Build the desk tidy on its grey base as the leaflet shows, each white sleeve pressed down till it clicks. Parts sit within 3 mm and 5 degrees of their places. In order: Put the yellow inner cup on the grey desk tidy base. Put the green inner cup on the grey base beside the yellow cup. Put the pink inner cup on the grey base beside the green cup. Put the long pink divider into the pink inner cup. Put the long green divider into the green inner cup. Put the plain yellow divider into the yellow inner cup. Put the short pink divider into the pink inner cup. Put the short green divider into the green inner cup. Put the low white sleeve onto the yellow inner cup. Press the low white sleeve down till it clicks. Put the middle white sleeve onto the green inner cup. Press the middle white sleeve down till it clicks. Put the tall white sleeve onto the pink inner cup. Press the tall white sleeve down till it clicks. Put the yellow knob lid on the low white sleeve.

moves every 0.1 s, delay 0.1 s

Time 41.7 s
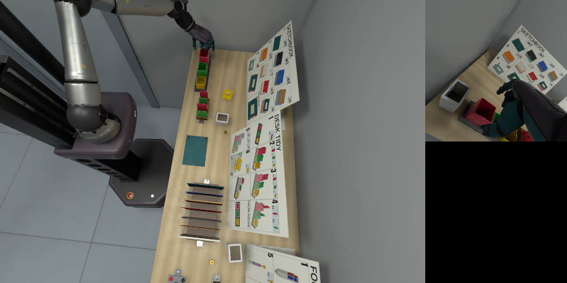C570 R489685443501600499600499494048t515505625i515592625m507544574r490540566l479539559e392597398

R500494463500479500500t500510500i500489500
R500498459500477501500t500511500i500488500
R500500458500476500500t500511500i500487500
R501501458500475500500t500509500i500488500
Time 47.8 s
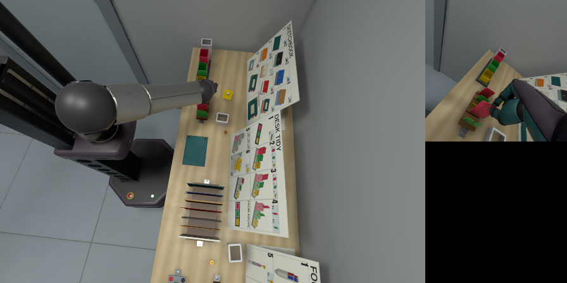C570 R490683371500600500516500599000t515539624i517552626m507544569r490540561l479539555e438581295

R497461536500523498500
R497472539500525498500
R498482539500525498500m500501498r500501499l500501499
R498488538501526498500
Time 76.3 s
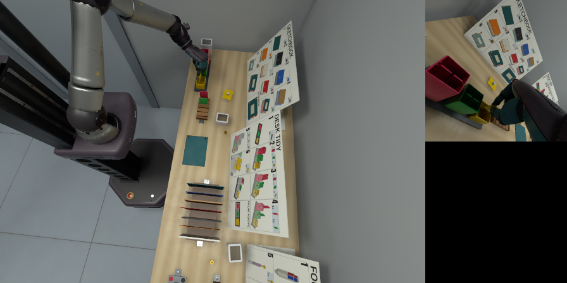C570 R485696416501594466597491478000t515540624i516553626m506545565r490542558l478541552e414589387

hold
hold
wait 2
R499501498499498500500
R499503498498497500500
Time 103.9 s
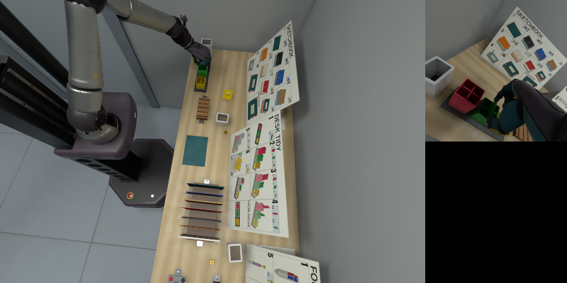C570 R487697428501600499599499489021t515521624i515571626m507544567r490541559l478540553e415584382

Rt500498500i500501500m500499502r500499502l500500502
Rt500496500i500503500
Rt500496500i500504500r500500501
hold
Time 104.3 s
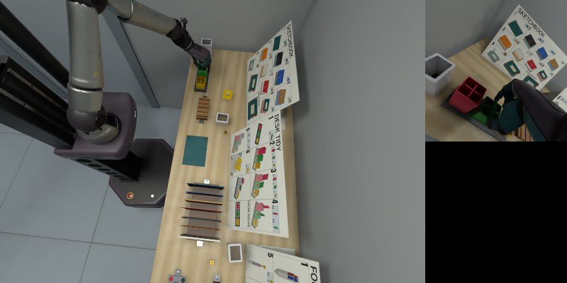C570 R487698428501600499599499489026t515518624i515574626m507543569r490541561l478540555e415585383

Rt500499500i500503500m500500502r500500502l500500501
Rm500500504l501499503
Rm500500504r500500503
Rr500500502l501499503
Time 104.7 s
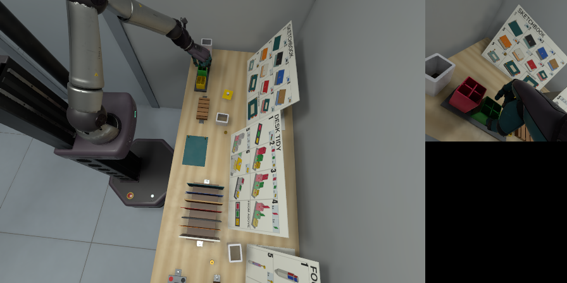C570 R487698428501600499599499489028t515517624i515577626m507543572r490541563l479540557e415585383

Rm500501502r500500502
Rr500500502
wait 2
R499492499
R499486499
R499480499
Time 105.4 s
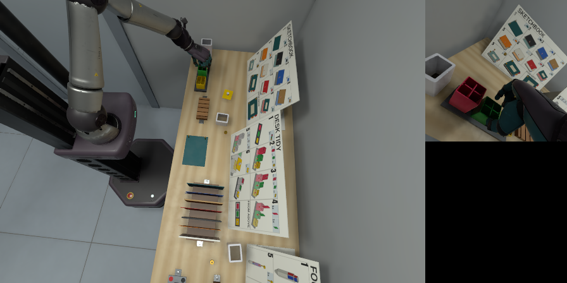C570 R487698428501600499599499489029t515517624i515577626m507544574r490541566l479539560e415585383

R499479499
R499484500
hold
hold
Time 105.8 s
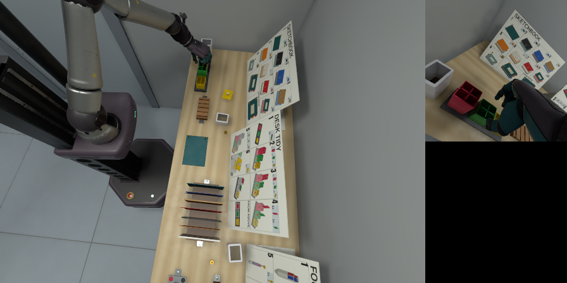C570 R487692428501600499599499489029t515517624i515577626m507544574r490541566l479539560e414582379

hold
hold
Rt500499500i501501500
Rt500493501i502509501m499500511
Rt500483501i504517501m498511533
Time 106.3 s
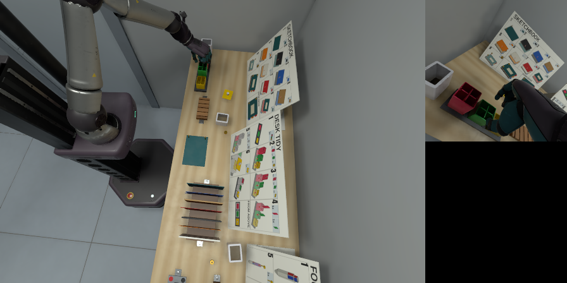C570 R487691428501600499599499489030t515516624i515578626m507544575r490541566l479539560e414581379

Rt501476500i505524499m499541547
Rt501479498i506516498m500554537
Ri505510497m502548515
Rm501527502
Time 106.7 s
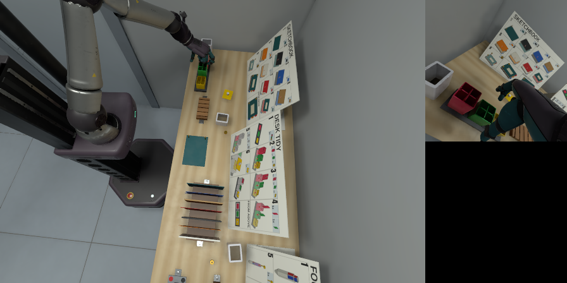C570 R487691428501600499599499489089t515490624i521601626m505589626r490541566l479539560e414581379

Rm501511499
hold
R500499497500499500500t500511501i501496499m500493499
R502500492500496500500t500516502i501491500m500488500
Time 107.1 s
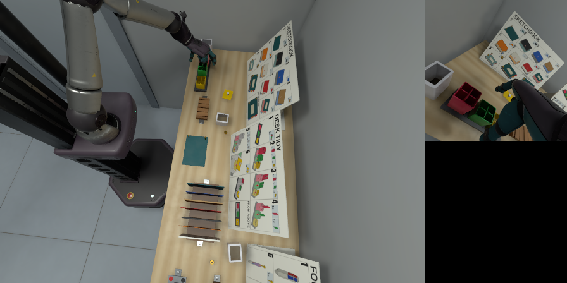C570 R487691428501600499599499489096t515489623i523601626m506606625r490541566l479539560e414581379

R504501485500492500500t500514500m500488500
R508502475500486500500t499510500i500490500m500487501
R511503468501481500500t500505500i500498500m500496500
R512503462501477501500t501521499i499489500m500489499r500500498l500500498
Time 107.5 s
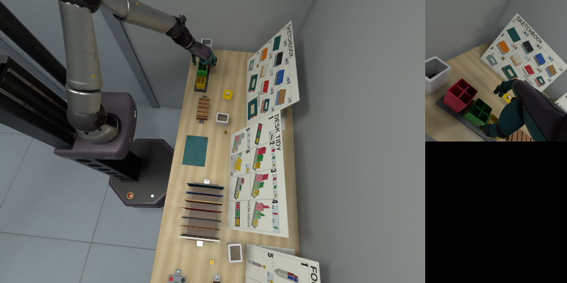C570 R489692422501600499600499502067t515507624i524588626m506589626r490541566l479539560e415579375

R513503460501476501500t500505500i499500500m500498500r500499500l500500499
R513504459500475500500t501516498i499492500m500490499r500500498l500500499
R513504459500475500500t499490500i500502499m500502500r500500501l500500501
R513504459500475500500m500502500
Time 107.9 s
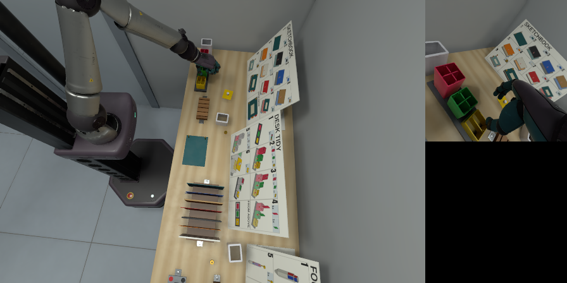C570 R493693411501600499597500526047t516520624i523583626m506582625r490540564l479539558e418576369

R513504459500476500500
R512503464500479500500
R510503468501481500500
R509502472501483501500
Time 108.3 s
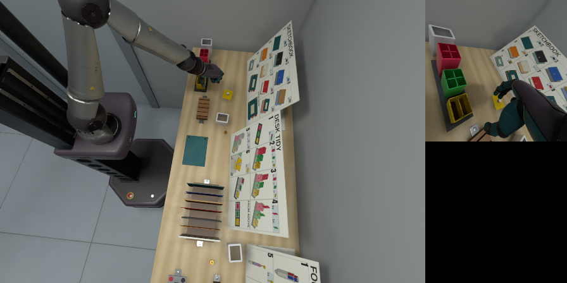C570 R497695399501600499587500550063t515508624i523586625m506585625r490540566l479539559e427574357

R508502474501484501500
R508501475500485500500
R509500475501486499500e536519420
R509501475501485500500e533528415
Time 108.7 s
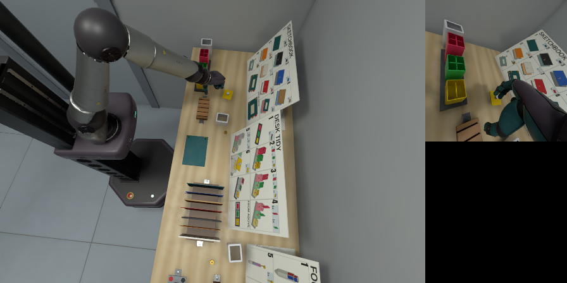C570 R500696390500600499576501565063t515508624i523586625m506585625r490540566l479539559e440575334

R510501471501483500500e532541405
R512502467501480500500e529556396
R514501463501478500500
R515501461501476500500
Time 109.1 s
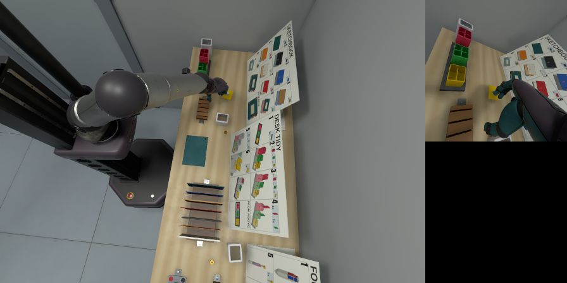C570 R503698381500600499562501578063t515508624i523586625m506585625r490540566l479539559e450586306

R515500459501475500500
R514501459501475500500
R513503459501475500500
R512506462501476500500
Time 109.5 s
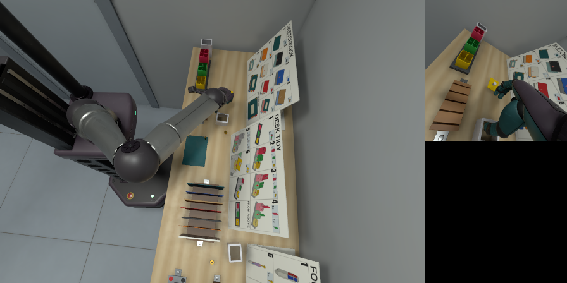C570 R508698368500600499539501592063t515508624i523586625m506586625r490540566l479539559e453611277

R510513470501481500500
R507517480500487500500
R503516489500493500500
R501510495
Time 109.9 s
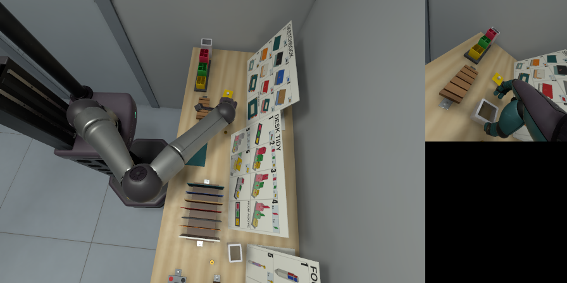C570 R511702359500600500519500598063t515508624i523586625m506586625r490540566l479539559e452628267

hold
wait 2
R499500501
Re501504500
hold
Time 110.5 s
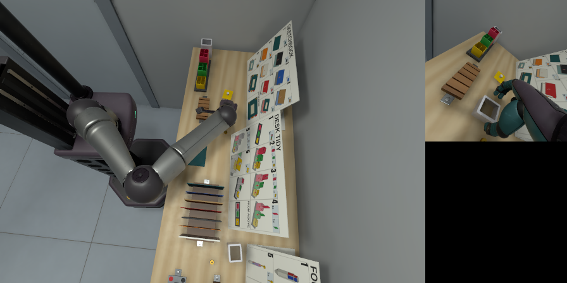C570 R511704358500600500518500598063t515508624i523586625m506586625r490540566l479539559e452630267

hold
hold
R499501500
R499507500500499500500
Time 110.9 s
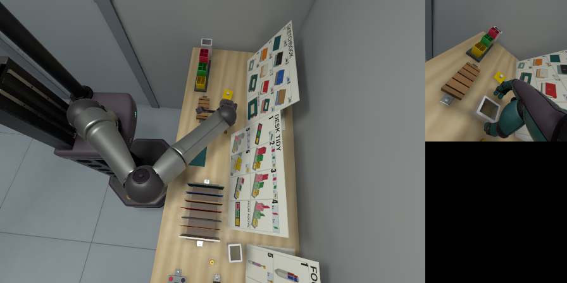C570 R511704358500600500518500598063t515508624i523586625m506586625r490540566l479539559e452631267

R499514501
R499519501
R500520501
R499515501
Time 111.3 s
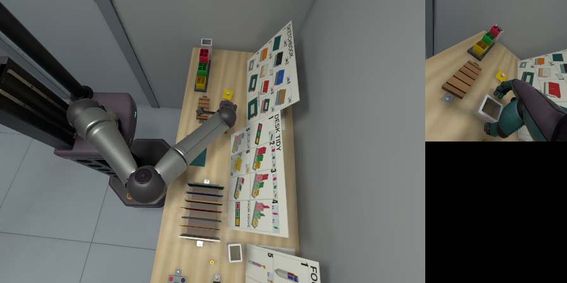C570 R511709358500600500517500599063t515508624i523586625m506586625r490540566l479539559e454634267

hold
R499503500
Rt500507500i501493500m500494500
Rt501505500i500497500m500498500
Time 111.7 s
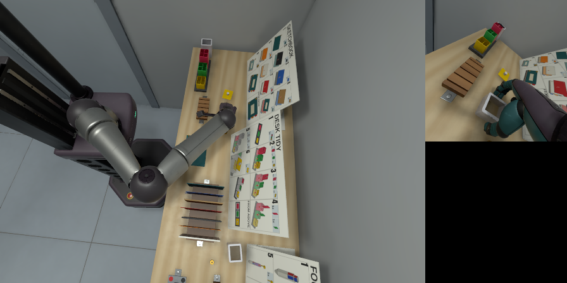C570 R511712359500600500517500599063t515508624i523586625m506585625r490540566l479539559e454635267

Rt501519498i500491500m500492499r500500498l500500499
Rt500504500i500495500m500495500r500500501l501500500
R499499500t500503500i500495500r500500501
Rt501511498i499494499m500495499r499500500
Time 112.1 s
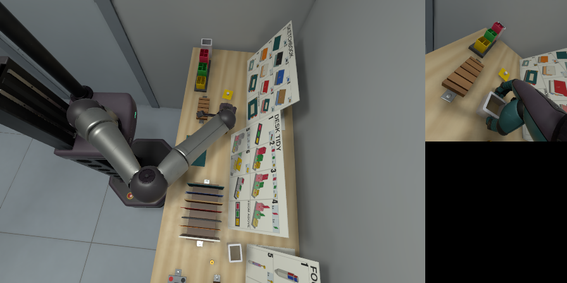C570 R511712359500600500517500599046t515518624i524579625m506580625r490540565l479539559e454635267

Rt503530492i499487498m500488497r500500497l500500498
Rt504543484i498480496m499481494
R499497500t503538487i498481497m499483495r500500497l501500497
R498489502500502500500t503536488i498480496m499482495r500500497
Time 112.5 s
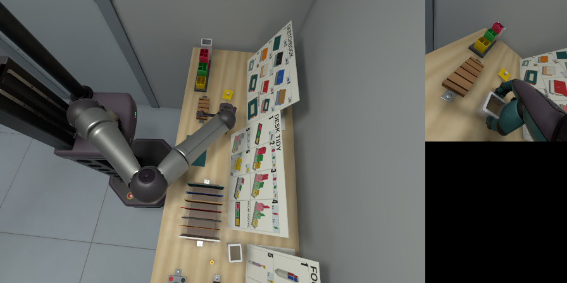C570 R511712359500600500517500599043t516520624i524578625m506578625r490540564l479539558e454635267

R496479505500505500500t503531491i499482497m500484496r500500497l501501497
R493475513500511499500t502526493i500485498m500486497r500500497e497470506
R488477521500517500500t502521495i500488498m500489497r500500497l500500498e497457513
R485482528500522500500t501517497i499491499m500492498r500501497l500500498e499446523
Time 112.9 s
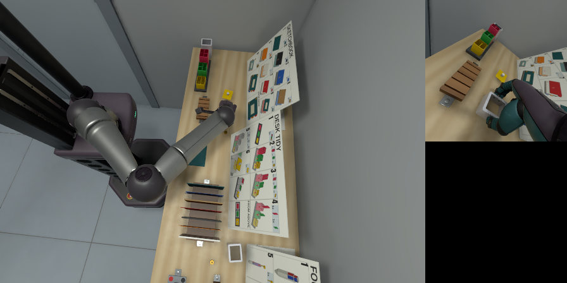C570 R511707360500600500522500598043t515520624i524578625m506578625r490540560l479540554e453630268

R483487530500524500500t501513498i499493499m500493499l500500498
R482489532500525500500t501512498i499494499m500494499l500501498
R482491531500525500500r499501499
R483491530500524500500t501517497i499492499m499493498l500501499
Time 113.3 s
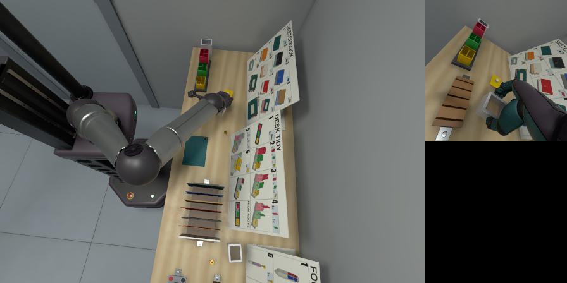C570 R506702369500600499546501589045t515518624i524578625m507578625r491541557l479540552e453610278

R484491528501523500500t502521496i499490499m499491498r499501499
R485491524501521500500t502523495i499489499m499490498r500501499l500501500
R487491521501519500500r500502499
R489490519501517499500t501521495
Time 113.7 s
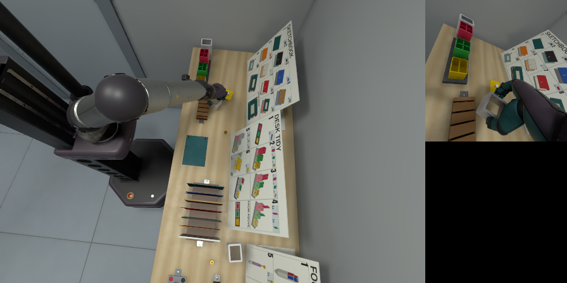C570 R500700380499600499569501572044t515519624i523578626m506578625r490542556l478541551e446580317

R491490518500516499500
R491490518500517499500t501520495
R490490519500517499500
R489491521500519499500t501519496i500489498
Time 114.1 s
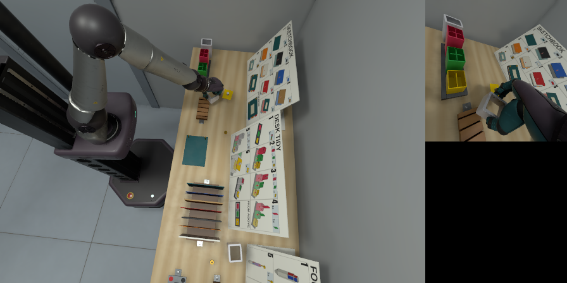C570 R498698385499600500580501560044t515519624i523578626m506578625r490543556l478542551e436574338

R487491523500520499500
R486490525500521499500
R485490527499523500500
R484489529499524500500t501518496i499491499m500492498
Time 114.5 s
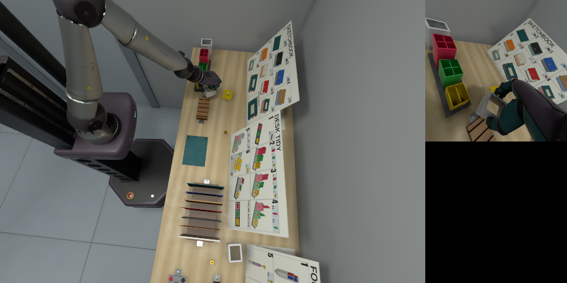C570 R494696393499600501591500541044t515519624i524578625m506578625r490543556l478542551e423572358

R483489531500525500500
R482490531500525499500
R482493531500525499500
R483498530500524499500
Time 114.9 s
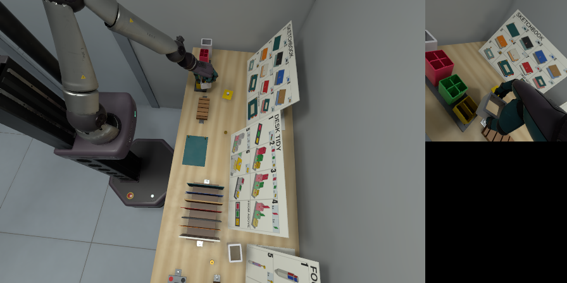C570 R489693402499600501599501515044t515519624i524578625m506578625r490543556l478542551e408575373

R486508524500519499500t501519496i499490499m500491498
R490517516499514500500
R495517508
R498512503
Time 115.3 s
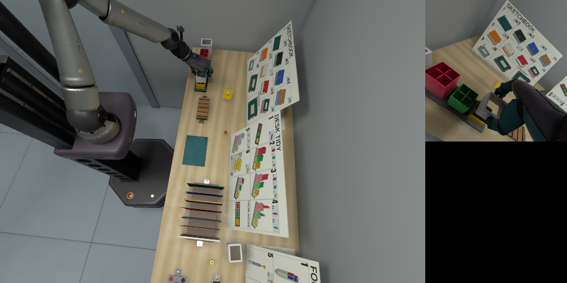C570 R485694411500600501600500491044t515519624i523578626m506578625r490543556l478542551e398582384

hold
hold
R499500499
hold
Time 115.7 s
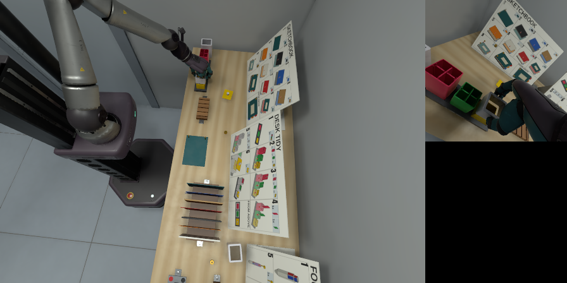C570 R485697412500600500599500488044t515519624i523578626m506578625r490543556l478542551e398585387

hold
R498502499501500499500
R498505498501501498500
R498508498
R498511498
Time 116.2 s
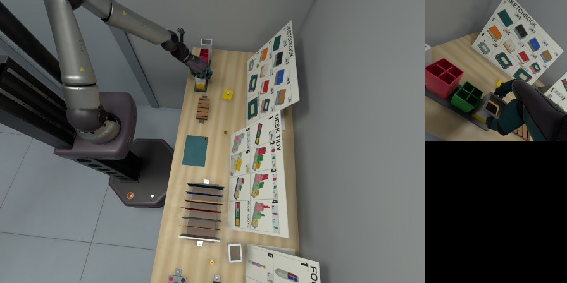C570 R484698412501600501599499488044t515519624i523578626m506578625r490543556l478542551e397585388

R498517498t502518497
R499522499
R499523499
R500519499t501514497i500493499m500494498
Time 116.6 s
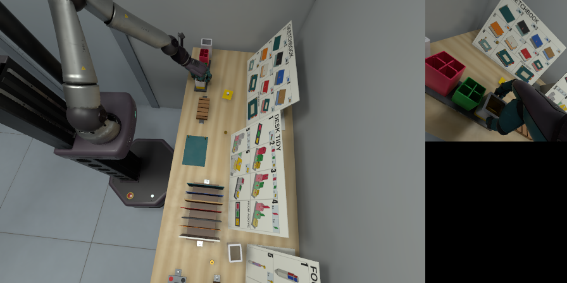C570 R484704412501600501599499487044t516519625i523578626m506578625r490543556l478542551e397589392

Rt500505500i500498500m500498500
R499505499t500499500i500501500m500501500
Rt500497500i500503500m500503500
Rt500496500i500504500m500504500
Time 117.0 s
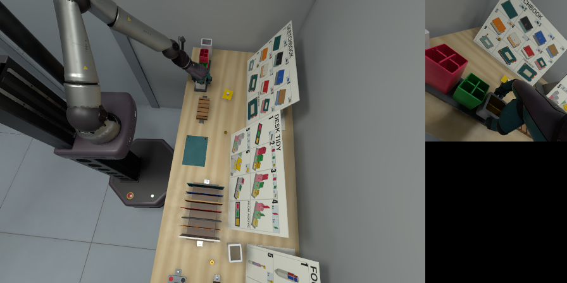C570 R484708411501600501599499487047t515517625i524579626m506579626r490543556l478542551e397592394

hold
Rt500496500i500501500m500501500r500499502l500499501
R500499499i500499500m500499500r500498505l500498504
Rr500499504l500499503
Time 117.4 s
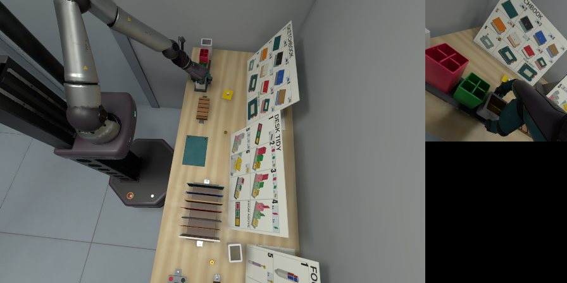C570 R484708412501600501599499488055t515513625i524582626m506582625r490543557l478541552e397593395

Rr500497504l501499505
Rr500498504l501499504
Rl501499504
Rr500500502
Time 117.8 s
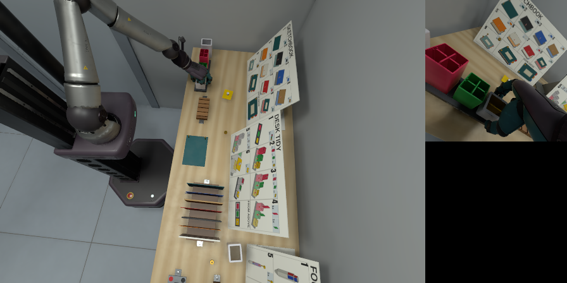C570 R484708412501600501599499488055t515512625i524581626m506581626r490540563l479539558e397593395

Rr500500502
hold
R500497499r500501501
R500493499r500501501
R500489499
R500487498500500501500e505488489
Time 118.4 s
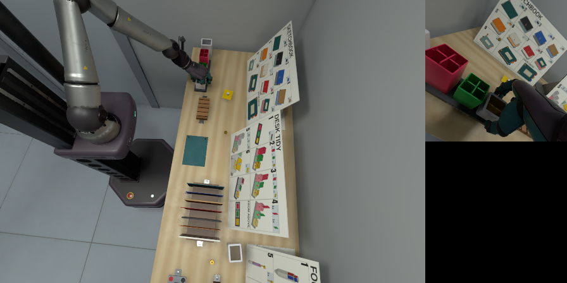C570 R484708412501600501599499488055t515512625i524581626m506581626r490540566l479539559e397592394

R500487498
R501487498
R501489499
hold
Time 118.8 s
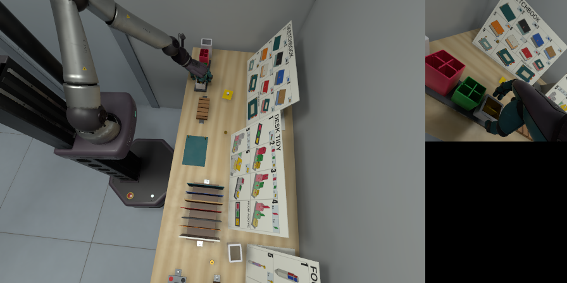C570 R484704411501600501599500488055t515512625i524581626m506581626r490540566l479539559e398588391

R500496499
hold
Rt500512500i500488500m500488500
hold
